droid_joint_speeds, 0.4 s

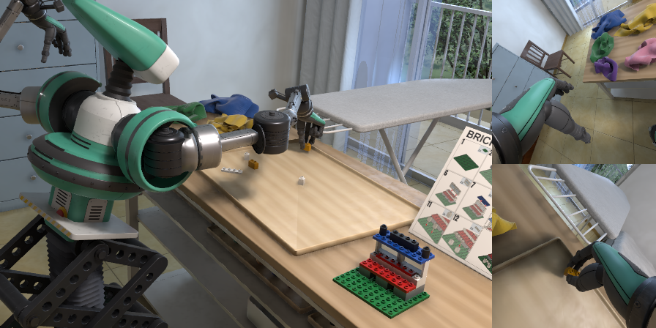R joints 109 18 -88 52 72 -59 30, 772 -87 36, 0 1 -100, 99 16 0, 11, tips 15 33 125, 24 58 126, 6 60 125, -10 41 58, -21 41 53. L joints 115 132 -32 123 111 -110 21, 196 471 289, -2 0 -100, -90 -43 2, 96, tips 15 12 123, 21 -106 124, 4 -106 125, -13 -107 122, -28 -104 102. Torso joints 113. Base. Camera -658 -1230 719, 66 65 -39, 72 -70 5

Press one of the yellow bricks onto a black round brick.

[0.06, -0.02, 0.05, -0.03, 0.02, -0.07, -0.04, 1.00, 0.000, -0.001, -0.002, -0.001, -0.002, -0.002, 0.000, 0.000, 0.000, -0.002, 0.002, -0.003, -0.001, 0.002, -0.004, 0.00, 0.00, 0.00, 0.00, 0.00, 0.00, 0.00, 0.00, 0.000, 0.000, 0.000, 0.000, 0.000, 0.000, 0.000, 0.000, 0.000, 0.000, 0.000, 0.000, 0.000, 0.000, 0.000, 0.000, 0.000, 0.000, 0.000]
